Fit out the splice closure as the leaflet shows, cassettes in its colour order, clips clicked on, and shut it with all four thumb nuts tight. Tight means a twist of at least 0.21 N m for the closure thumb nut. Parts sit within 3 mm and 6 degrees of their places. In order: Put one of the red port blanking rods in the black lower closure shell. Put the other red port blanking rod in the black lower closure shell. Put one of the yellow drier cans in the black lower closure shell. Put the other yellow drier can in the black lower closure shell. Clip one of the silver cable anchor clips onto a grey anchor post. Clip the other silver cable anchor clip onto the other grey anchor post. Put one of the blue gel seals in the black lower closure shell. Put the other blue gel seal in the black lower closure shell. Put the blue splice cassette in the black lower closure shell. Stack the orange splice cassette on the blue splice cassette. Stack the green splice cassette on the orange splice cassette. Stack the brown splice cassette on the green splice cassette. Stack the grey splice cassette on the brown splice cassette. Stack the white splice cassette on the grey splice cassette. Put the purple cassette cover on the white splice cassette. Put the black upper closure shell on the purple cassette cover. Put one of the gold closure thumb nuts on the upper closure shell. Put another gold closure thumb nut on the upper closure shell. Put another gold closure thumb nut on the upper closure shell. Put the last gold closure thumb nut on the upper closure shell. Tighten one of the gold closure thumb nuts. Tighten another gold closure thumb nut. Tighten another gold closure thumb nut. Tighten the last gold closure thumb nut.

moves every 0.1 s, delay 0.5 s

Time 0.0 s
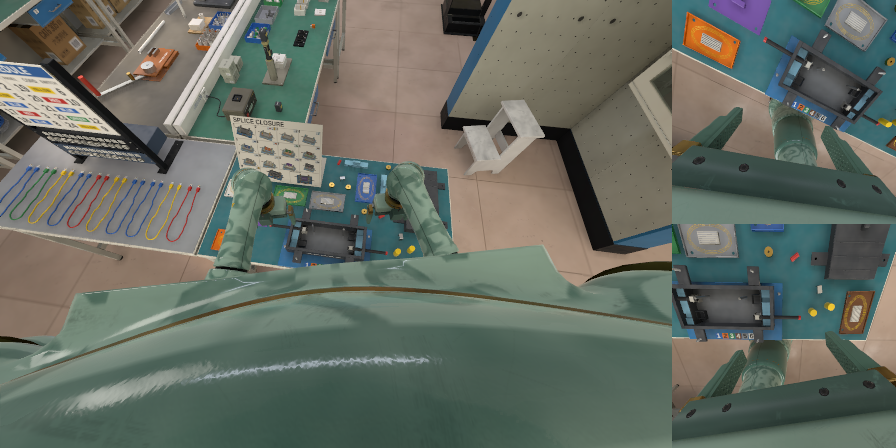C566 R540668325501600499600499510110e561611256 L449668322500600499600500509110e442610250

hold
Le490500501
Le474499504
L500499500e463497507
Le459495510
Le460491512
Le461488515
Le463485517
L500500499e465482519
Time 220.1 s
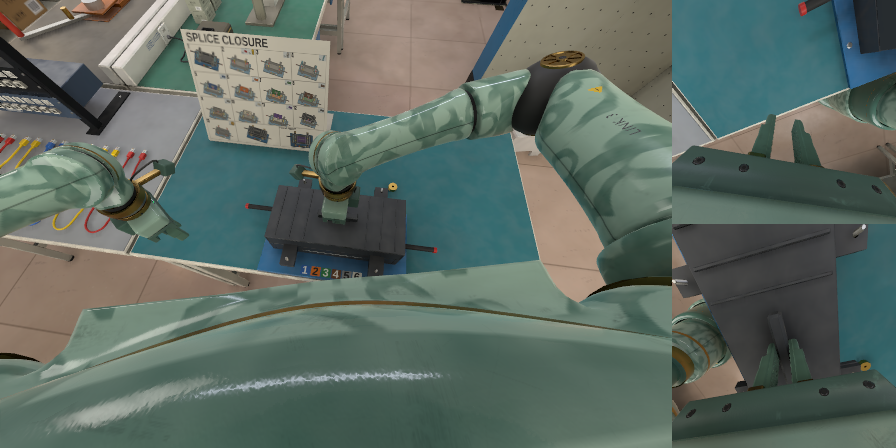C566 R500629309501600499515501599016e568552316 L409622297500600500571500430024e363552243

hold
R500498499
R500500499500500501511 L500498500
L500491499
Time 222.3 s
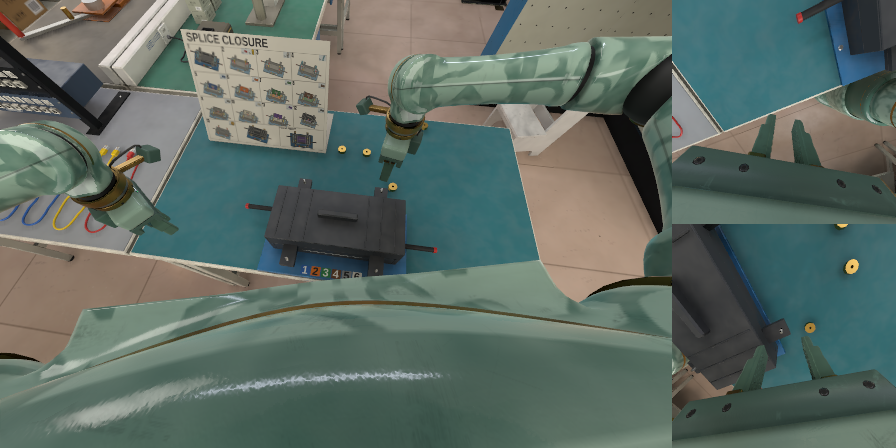C566 R533617336499600500536500593049e597542308 L409612297500600500571500430024e362549242

R500517501
R499510500
hold
R500500499
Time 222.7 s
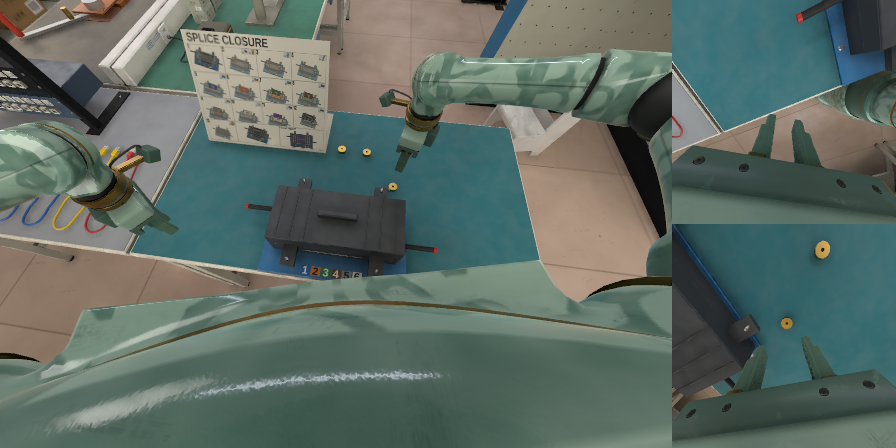C566 R544623345499600500542500591049e600546305 L409612297500600500571500430024e362549242

hold
hold
hold
R500508499
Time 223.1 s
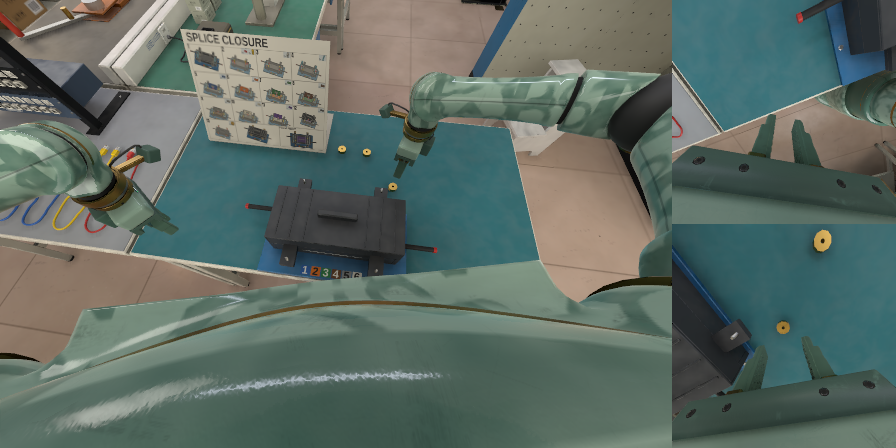C566 R545631346499600500544500590049e599550305 L409612297500600500571500430024e362549242

R500518499500501500500
R501527498500501499500
R500531498
R500534499
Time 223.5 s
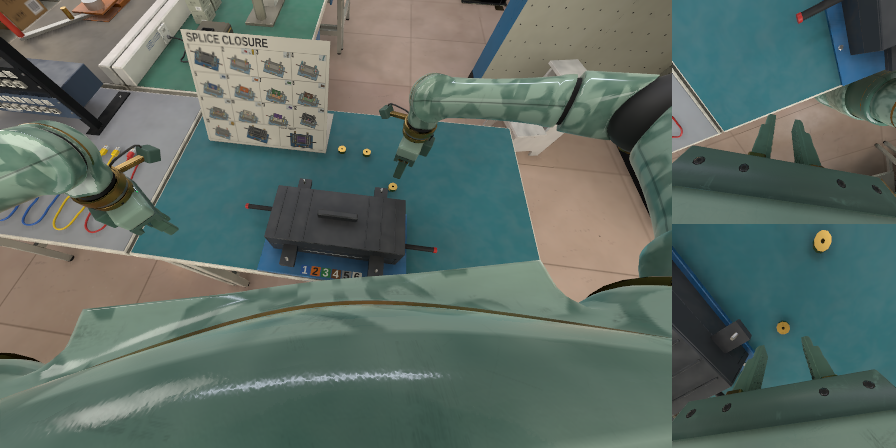C566 R545631346499600500544500590049e599550305 L409612297500600500571500430024e362549243

R500534499500500500500
R500528499
R500520500
R501511500
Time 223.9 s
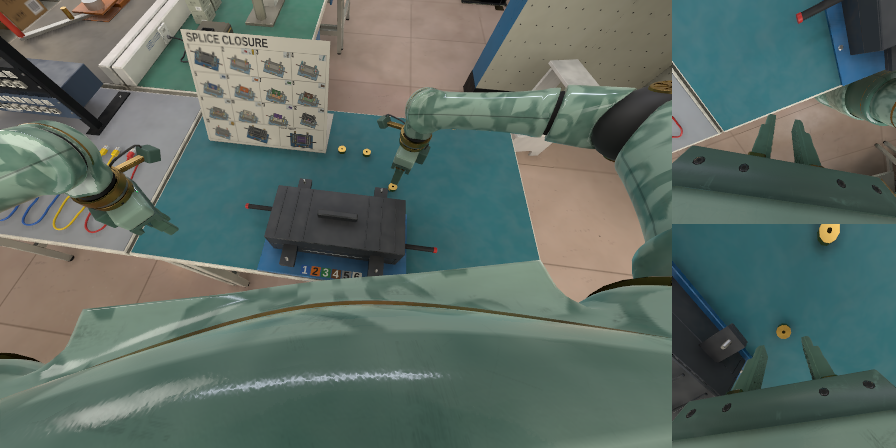C566 R545640346500600500544500590049e597554305 L409612297500600500571500430024e362549243

R500506500
hold
hold
hold
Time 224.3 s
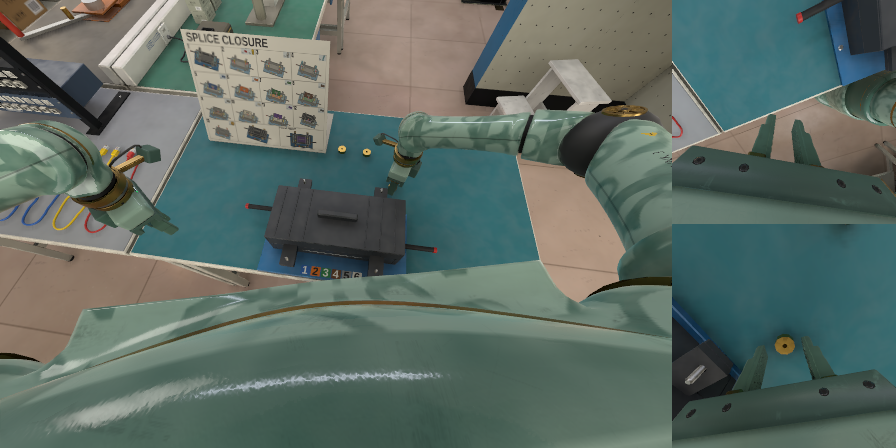C566 R545653345500600500544500590049e593562305 L409612297500600500571500430024e362549242

R500499499500500500460
R500500499500500500460
R500500500500500500463
hold
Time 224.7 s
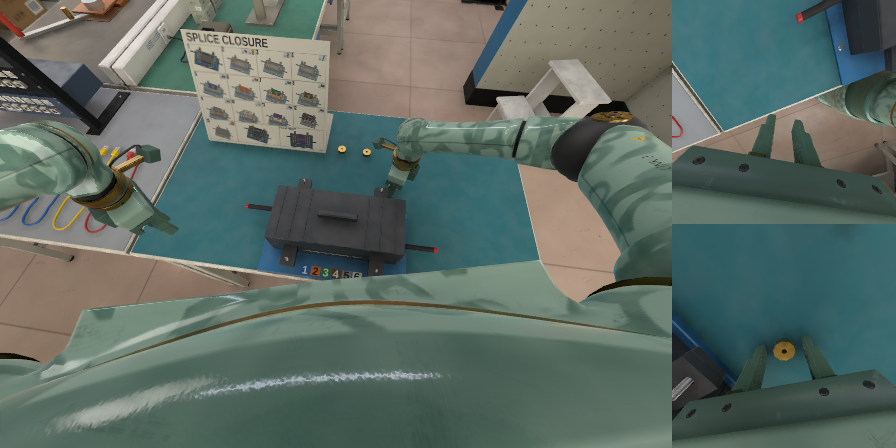C566 R545655346500600500544500590049e592564305 L409612297500600500571500430024e362549242

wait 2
R501491500
R501481499
R500472499
R500467499
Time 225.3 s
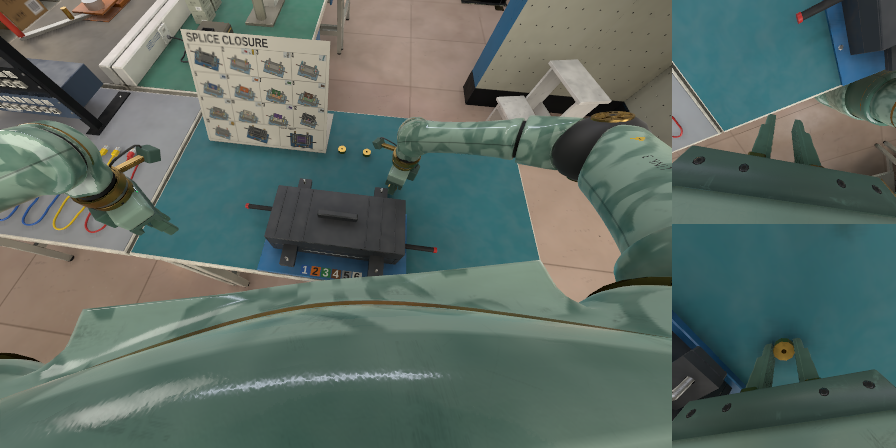C566 R545655346500600500544500590026e592564305 L409612297500600500571500430024e362549243

R500461500
R500455500e510473502
R499451499500502500500e510470502
R498450497499504500500
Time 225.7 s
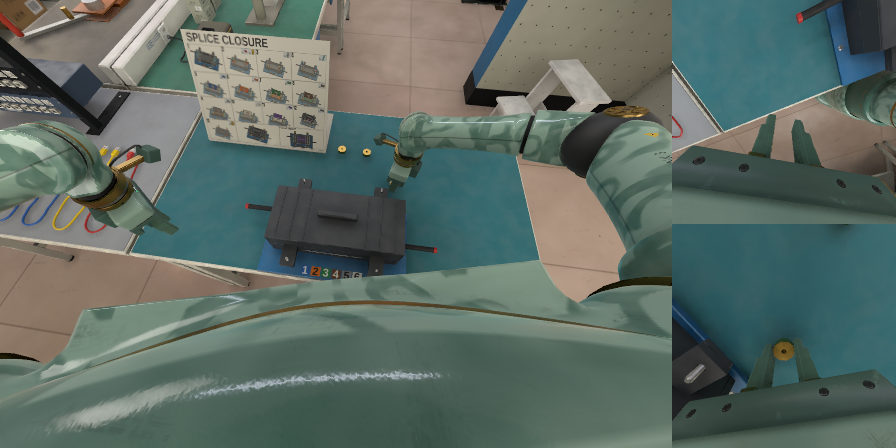C566 R545650345500600500544500590026e593562305 L409612297500600500571500430024e362549242

R491457492499509500500
R483467487499514500500
R477482483499517500500
R474496482499517500500
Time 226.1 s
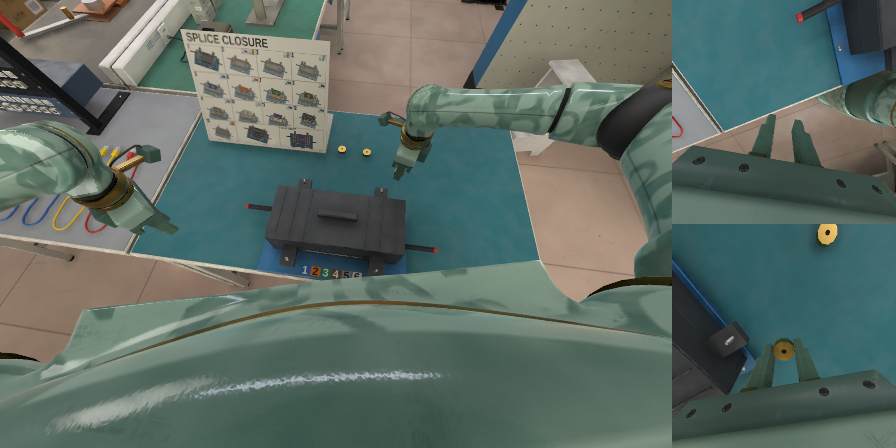C566 R545636345500600500544500590026e598553305 L409612297500600500571500430024e362549242

R477510484500517500500
R482520487500515500500
R488524492500513501500
R494523496500510501500
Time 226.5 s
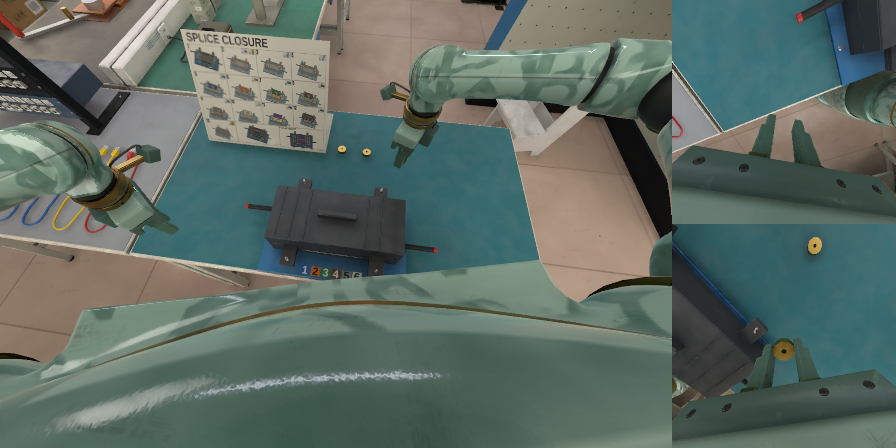C566 R541618343500600500556500583026e600542306 L409612297500600500571500430024e362549243

R498520498
R500516499500502500500
R500509500
hold
